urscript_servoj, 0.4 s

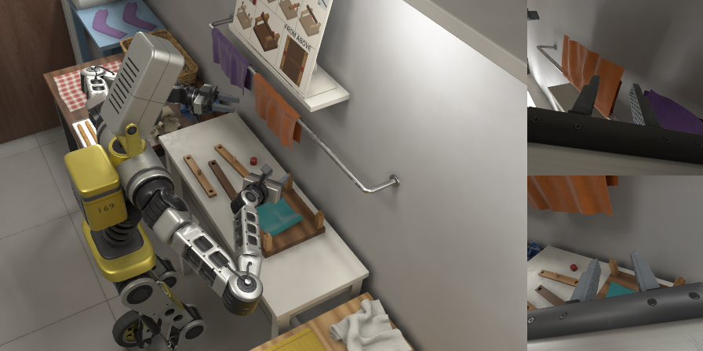R joints 47 75 -58 143 -163 38 60, 436 -148 224, 81 50 -30, 54 -84 4, 44. L joints 17 78 -28 129 6 1 68, 454 176 267, 70 -71 0, 71 70 0, 44. Torso joints 436. Base. Camera -246 -1232 1485, 36 61 -70, 87 -49 1
servoj([0.8143, 1.3027, -1.0208, 2.4893, -2.8468, 0.6577, 1.0548]) # right
rq_move(152) # right
servoj([0.3019, 1.3531, -0.4926, 2.2557, 0.1075, 0.0251, 1.1871]) # left
rq_move(153) # left
set_torso([0.436])
set_base([0.000, 0.000, 0.0000])

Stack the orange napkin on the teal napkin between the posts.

servoj([0.3984, 1.2702, -0.6087, 2.3765, -2.8594, 0.2857, 0.9582]) # right
servoj([0.2983, 1.3515, -0.4909, 2.2547, 0.1061, 0.0255, 1.1858]) # left
set_torso([0.437])
set_base([0.000, 0.000, -0.0001])
